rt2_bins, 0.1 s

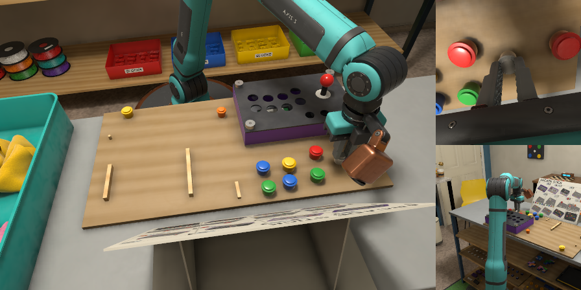R 789 132 48, 0 0 -100, 33 94 0, 17. Camera 1074 -308 610, -61 25 -75, 45 89 -6

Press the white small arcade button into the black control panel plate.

0 128 128 128 128 128 128 238
